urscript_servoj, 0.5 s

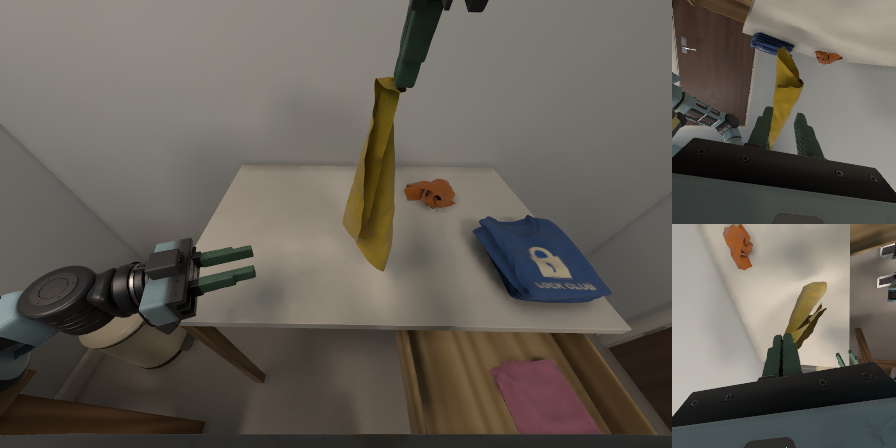R joints 154 22 -80 92 103 -104 -14, 477 -73 1237, 38 0 -93, -92 5 -38, 2. L joints 56 76 -46 136 154 -16 -85, 403 142 998, 34 -94 -8, 94 34 -2, 31. Torso joints 388. Base. Head 0 46. Camera 202 0 1292, 70 0 -72, 0 -100 0
servoj([2.6883, 0.3798, -1.3950, 1.6074, 1.8058, -1.8189, -0.2484]) # right
rq_move(251) # right
servoj([0.9792, 1.3301, -0.7984, 2.3668, 2.6858, -0.2738, -1.4754]) # left
rq_move(184) # left
set_torso([0.388])
set_base([0.000, 0.000, 0.0000])
set_head([0.0001, 0.8007])

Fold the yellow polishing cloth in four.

servoj([2.7016, 0.3749, -1.4085, 1.5993, 1.8147, -1.8144, -0.0539]) # right
rq_move(246) # right
servoj([1.0172, 1.2884, -0.8191, 2.3652, 2.5243, -0.2418, -1.3182]) # left
set_base([0.000, 0.000, -0.0003])
set_head([-0.0013, 0.8013])
